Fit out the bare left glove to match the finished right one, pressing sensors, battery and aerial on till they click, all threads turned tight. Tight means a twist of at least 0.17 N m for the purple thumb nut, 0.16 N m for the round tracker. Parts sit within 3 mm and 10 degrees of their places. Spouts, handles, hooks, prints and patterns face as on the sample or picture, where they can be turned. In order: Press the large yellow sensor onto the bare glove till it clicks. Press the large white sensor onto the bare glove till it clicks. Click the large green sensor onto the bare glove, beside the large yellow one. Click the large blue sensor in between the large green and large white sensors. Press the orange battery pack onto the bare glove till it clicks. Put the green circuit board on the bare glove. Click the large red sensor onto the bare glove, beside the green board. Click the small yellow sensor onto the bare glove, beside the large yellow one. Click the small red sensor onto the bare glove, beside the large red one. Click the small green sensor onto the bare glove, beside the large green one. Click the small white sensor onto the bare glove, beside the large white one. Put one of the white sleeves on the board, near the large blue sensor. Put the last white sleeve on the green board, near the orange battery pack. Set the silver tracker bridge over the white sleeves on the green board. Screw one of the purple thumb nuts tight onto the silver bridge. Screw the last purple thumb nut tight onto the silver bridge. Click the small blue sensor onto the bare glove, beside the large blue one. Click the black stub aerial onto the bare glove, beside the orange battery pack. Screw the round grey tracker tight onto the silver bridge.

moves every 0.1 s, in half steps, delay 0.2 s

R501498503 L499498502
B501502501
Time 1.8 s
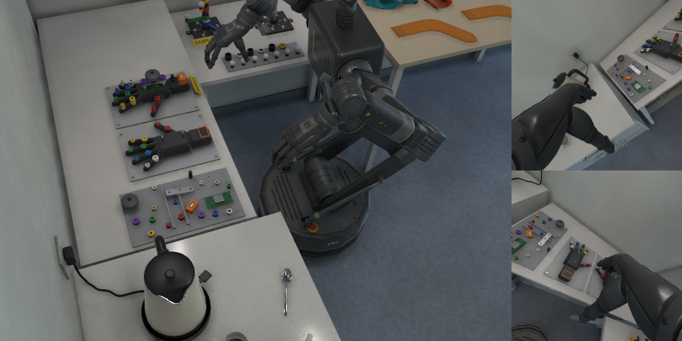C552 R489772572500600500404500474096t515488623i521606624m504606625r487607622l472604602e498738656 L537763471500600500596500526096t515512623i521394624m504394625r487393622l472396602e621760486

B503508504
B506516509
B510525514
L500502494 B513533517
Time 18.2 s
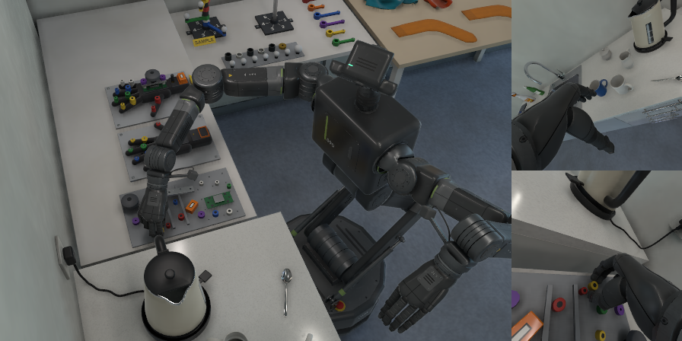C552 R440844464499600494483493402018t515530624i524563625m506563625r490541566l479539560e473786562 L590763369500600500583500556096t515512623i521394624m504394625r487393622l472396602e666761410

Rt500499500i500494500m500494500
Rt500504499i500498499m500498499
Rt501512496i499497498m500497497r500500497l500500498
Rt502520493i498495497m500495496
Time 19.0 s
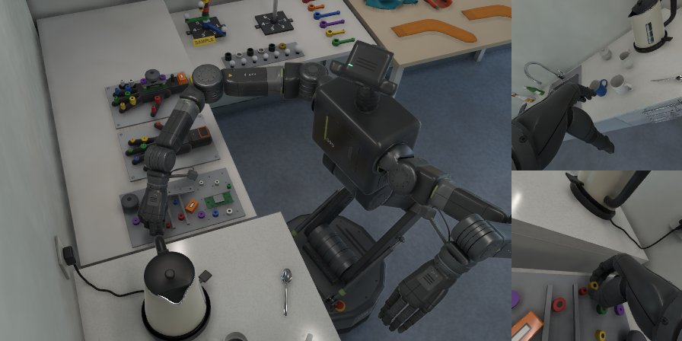C552 R440844464499600494483494402011t515534624i523560626m506560625r490540563l479539557e473786562 L590763369500600500583500556096t515512623i521394624m504394625r487393622l472396602e666761410

R495446519r500500497l500500498
R490434543l500500498
R481440572r500501497l500500498e502474563
R476456598e506480579
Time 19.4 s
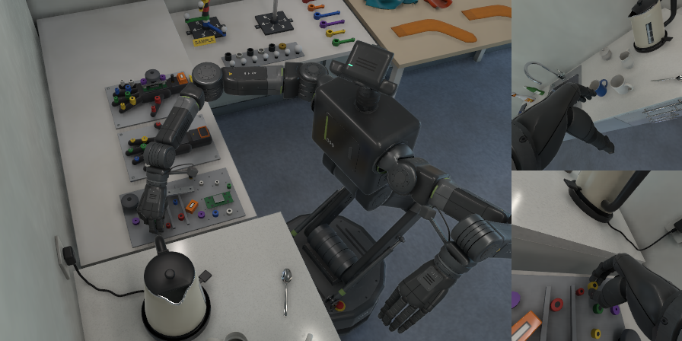C552 R440838466499600494483493402011t515534624i524559625m507560625r490540559l479540554e473783566 L590763369500600500583500556096t515512623i521394624m504394625r487393622l472396602e666761410

R473476612e512492588
R472486613r499501499l500501499e516500587
R472496613e520506582
R472498613e523508579
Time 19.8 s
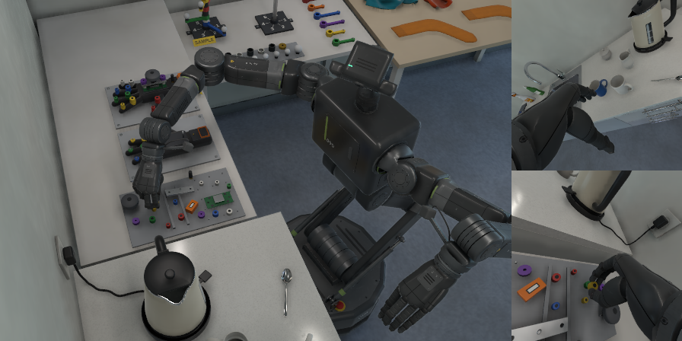C552 R435830485498600493483493402011t515534624i524559625m507560625r491541557l479540552e475781582 L590763370500600500583500556096t515512623i521394624m504394625r487393622l472396602e666761410

R472498613r500501499l500501499e526508574
R471502615e526508568
R470498613e528506562
R470498613e528506556
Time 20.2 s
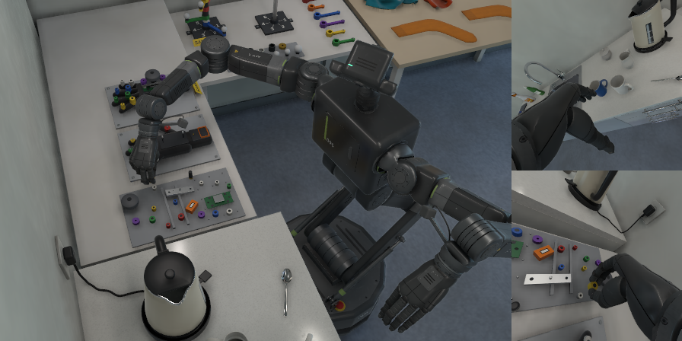C552 R430830507498600493483493402011t515534624i524559625m507560625r490542556l478542551e479782597 L590763370500600500583500556096t515512623i521394624m504394625r487393622l472396602e666761410

R470498613e530504552
R472500613
R473500605
R475500600
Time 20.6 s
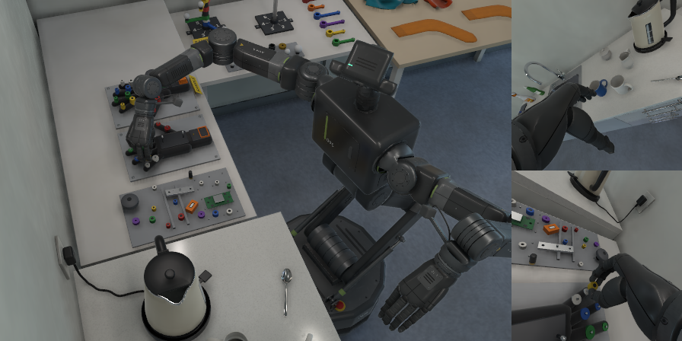C552 R424830529498600493483493402011t515534624i524559625m507560625r490543556l478542551e485783607 L590763370500600500583500556096t515512623i521394624m504394625r487393622l472396602e666761410

R480504582
R484510565
R490516539
R494516517
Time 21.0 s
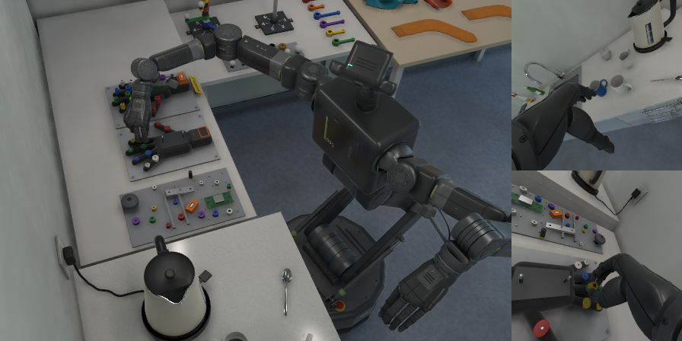C552 R419830547499600493483493402011t515534624i524559625m507560625r490543556l478542551e488784612 L590763370500600500583500556096t515512623i521394624m504394625r487393622l472396602e666761410

R499512504
hold
R500500500
hold
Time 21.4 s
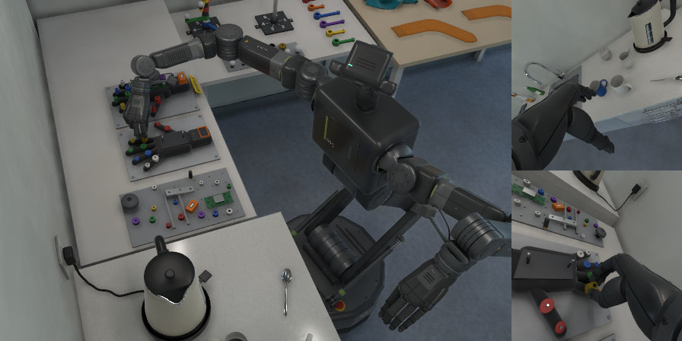C552 R418833551499600493483493402011t515534624i524559625m507560625r490543556l478542551e488785612 L590763370500600500583500556096t515512623i521394624m504394625r487393622l472396602e666761410

hold
hold
hold
R500500496
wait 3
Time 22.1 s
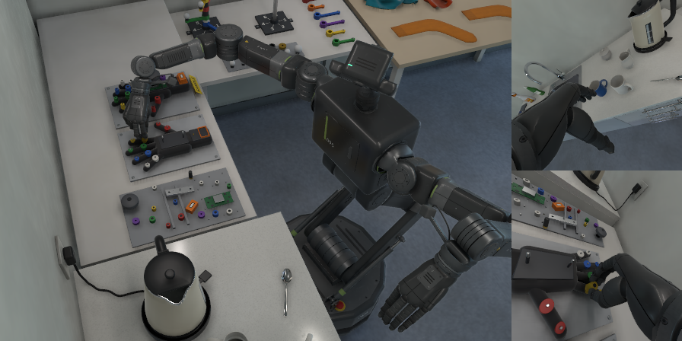C552 R418833550499600493483493402011t515534624i524559625m507560625r490543556l478542551e488785612 L590763370500600500583500556096t515512623i521394624m504394625r487393622l472396602e666761410

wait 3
R499502502
R499506502
R497512501
R498512499
hold
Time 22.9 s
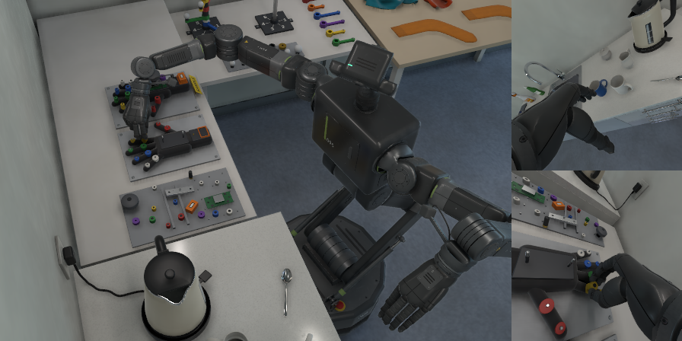C552 R418835551499600494483493402011t515534624i524559625m507560625r490543556l478542551e488785612 L590763370500600500583500556096t515512623i521394624m504394625r487393622l472396602e666761410

hold
R502510501t503518494i497490496m499490495
R502520501t504525490i497486494m499486493
R502528501t504527489
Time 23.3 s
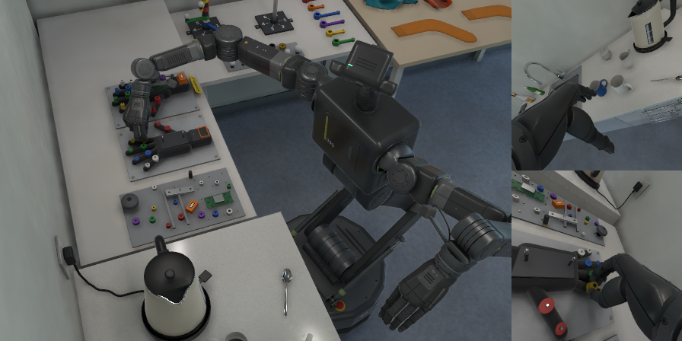C552 R418836551498600493483493402010t515534624i524559625m507559625r490543556l478542551e488786612 L590763370500600500583500556096t515512623i521394624m504394625r487393622l472396602e666761410

R499534502501500498500
R499536502t503528488
R499538502
R500540500
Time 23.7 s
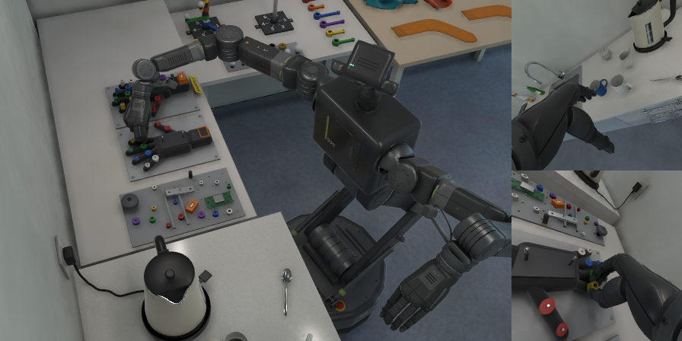C552 R418837551498600492482492402009t516534624i525558624m507559624r490543556l478542551e488786612 L591763370500600500583500556096t515512623i521394624m504394625r487393622l472396602e666761410

hold
hold
R499536502
R499526502
R499514502
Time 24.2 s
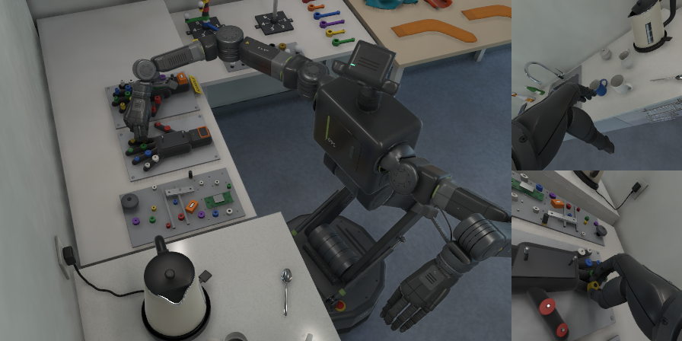C552 R418837551497600492482491402009t516534623i525557624m507558624r490543556l478542551e488787611 L591763370500600500583500556096t515512623i521394624m504394625r487393622l472396602e666760410

R500504500e503490503
R502496501
R502494501
hold
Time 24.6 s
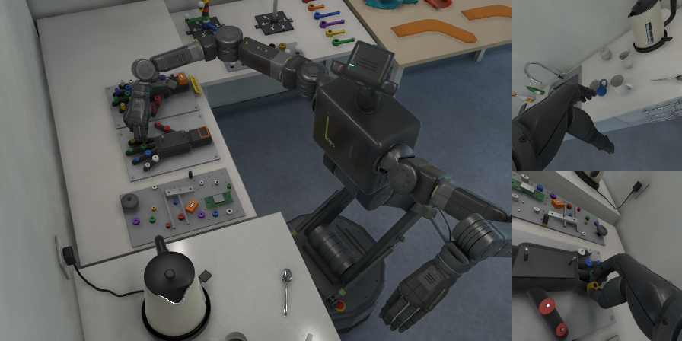C552 R418836551499600493482493402009t516534624i525558624m507559624r490543556l478542551e488785612 L590763370500600500583500556096t515512623i521394624m504394625r487393622l472396602e666761410

hold
hold
R500494500
hold
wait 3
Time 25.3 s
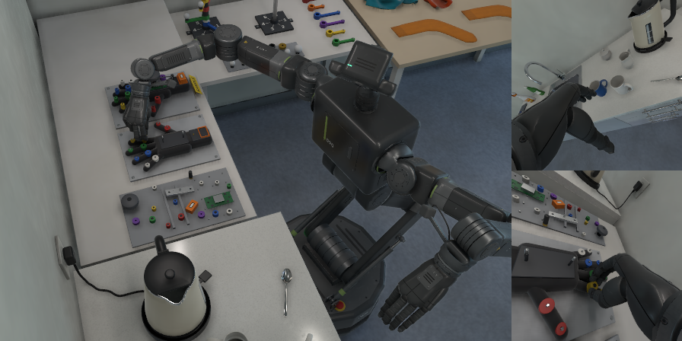C552 R418836551499600493483493402010t516534624i525558625m507559625r490543556l478542551e488785612 L590763370500600500583500556096t515512623i521394624m504394625r487393622l472396602e666761410

R502496501t501514496i498493498m499493497
R502498501t500499500i500499500m500499500
Ri500501500m500501500
R500494500t500499500i500501500m500501500
R502482501t500499499i500502499m500502499
R505468498t500498499i500502499m500502499
R522450483t500492500i500509500m500508500r500500503l500499503
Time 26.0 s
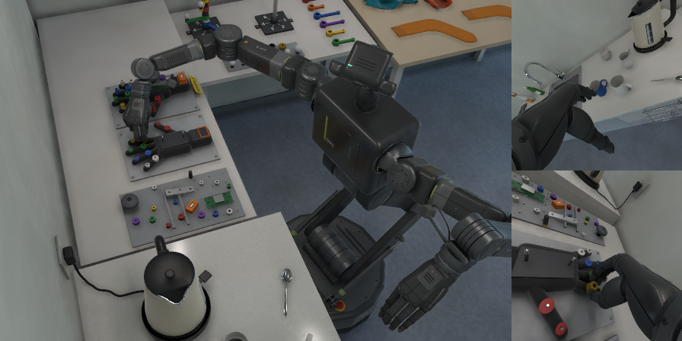C552 R418835551499600493483493402014t516532624i525560625m507561625r490543556l478542551e488785612 L590763370500600500583500556096t515512623i521394624m504394625r487393622l472396602e666761410

R540442462i499508501r500499504
R563452441r500498507l501498506
R580470425i499502500l500499503
R586488419r500500503l500500503
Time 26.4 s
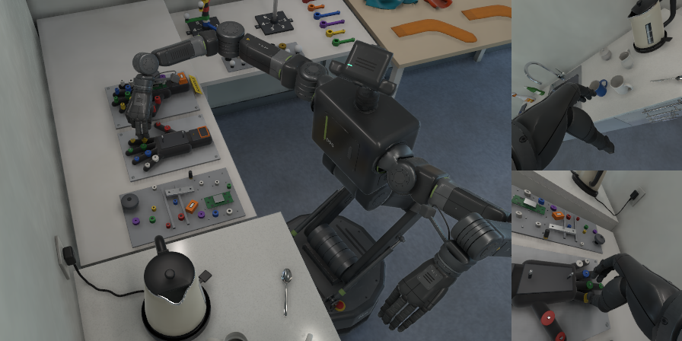C552 R425825544499600493483493402030t516524624i524569625m507569625r490541560l478540555e490783614 L590763370500600500583500556096t515512623i521394624m504394625r487393622l472396602e666761410

R589494416r500500502l500500502
R589500418r500500502e500492500
R589500418
R589500416r500500502l501500501
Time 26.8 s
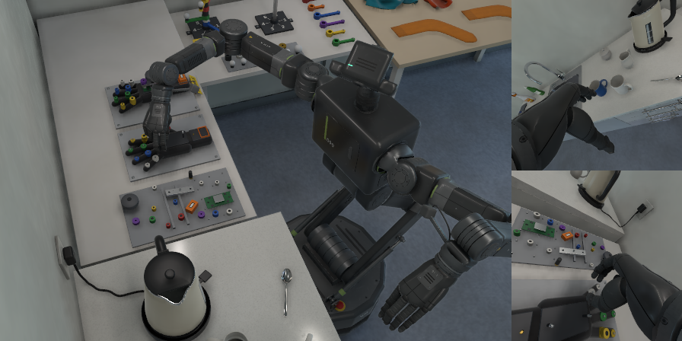C552 R442824528499600494483493402031t515524624i524569625m507569625r490541565l478540558e491782616 L590763370500600500583500556096t515512623i521394624m504394625r487393622l472396602e666761410

R589500416
R589500416
R589498416l500499501e471488457
R589500418e469486452
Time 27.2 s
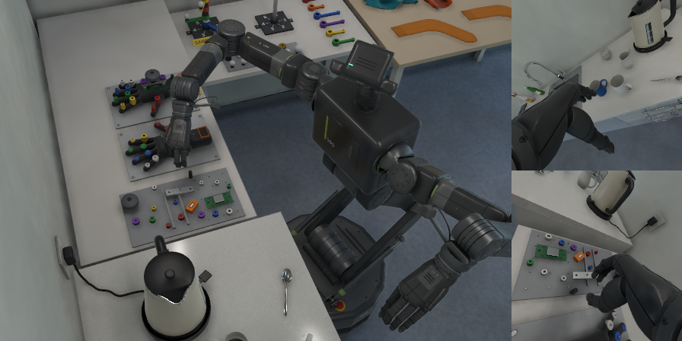C552 R460824512499600494483493402031t515524624i524569625m507569625r490541566l479540559e488781612 L590763370500600500583500556096t515512623i521394624m504394625r487393622l472396602e666761410

R586502419e466486442
R586512419e464492431
R585520421e464498420
R578538429e468506421
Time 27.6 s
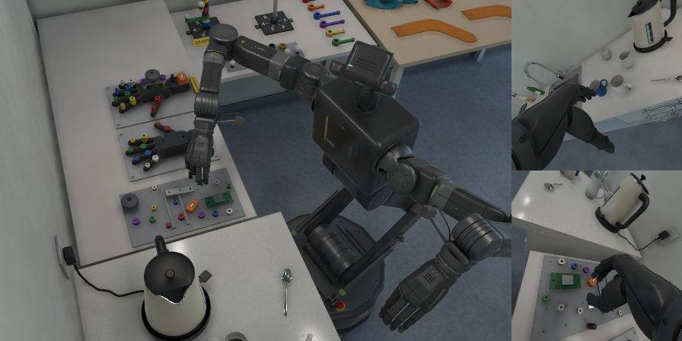C552 R477824495499600494483493402031t515524624i524569625m507569625r490541566l479539560e481779600 L590763370500600500583500556096t515512623i521394624m504394625r487393622l472396602e666761410

R566550439
R546558458
R528558476
R512548492
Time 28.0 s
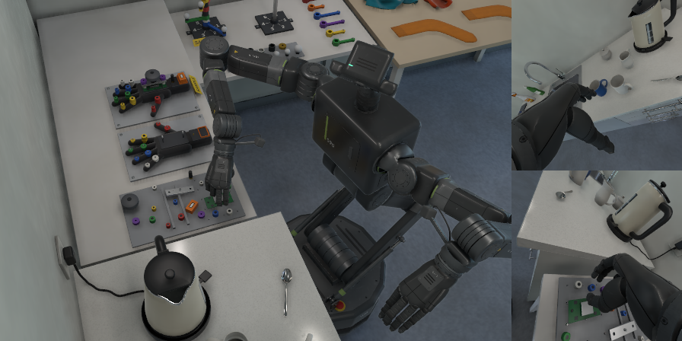C552 R491833483499600494483494402031t515524624i524569625m507569625r490541566l479539560e476781586 L590763369500600500583500556096t515512623i521394624m504394625r487393622l472396602e666761410

R503532499
R497516501
hold
R499500502
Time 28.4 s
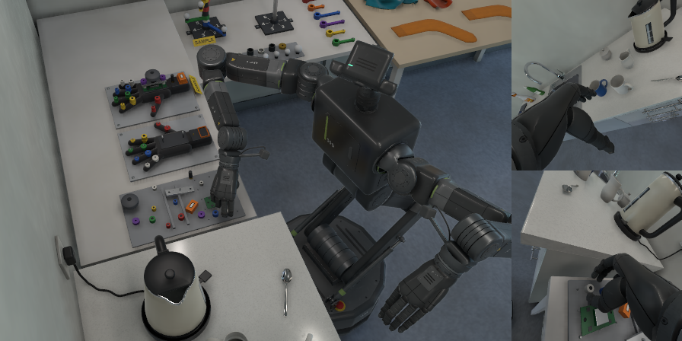C552 R492841481499600493483493402031t515524624i524569625m507569625r490541566l479539560e475785584 L590763370500600500583500556096t515512623i521394624m504394625r487393622l472396602e666761410

hold
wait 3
R499498504
R498498506
hold
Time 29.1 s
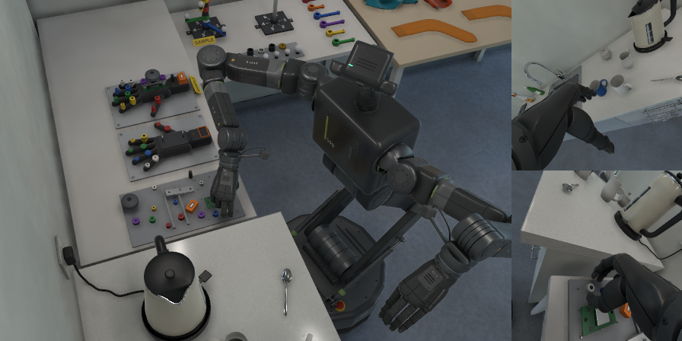C552 R492841481499600493483493402031t515524624i524569625m507569625r490541566l479539560e475785584 L590763369500600500583500556096t515512623i521394624m504394625r487393622l472396602e666761410

hold
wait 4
R500508500
R501518498
R500520500
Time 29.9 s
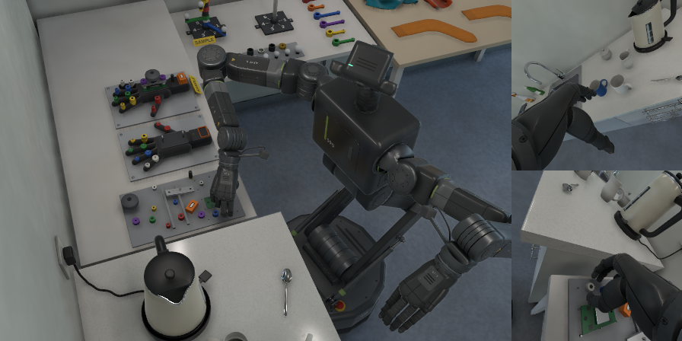C552 R492841482499600493483493402031t515524624i524569625m507569625r490541566l479539560e475786585 L590763369500600500583500556096t515512623i521394624m504394625r487393622l472396602e666761410

R497514501
hold
R499502502
hold
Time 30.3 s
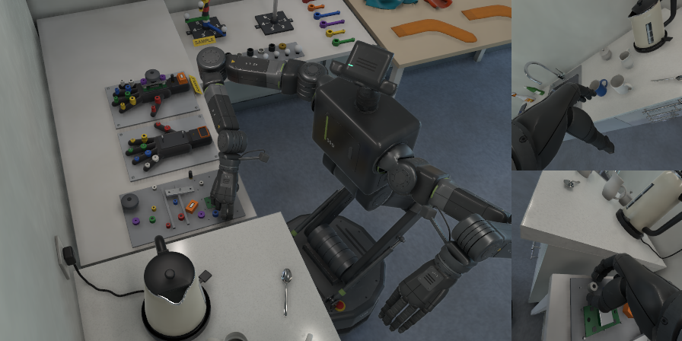C552 R492844481499600493483493402031t515524624i524569625m507569625r490541566l479539560e475787584 L590763369500600500583500556096t515512623i521394624m504394625r487393622l472396602e666761410

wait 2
Rt500501500i500498500m499497500
Rt500504500i500496500m499495500
Rm500495500
Ri500496500m500495500
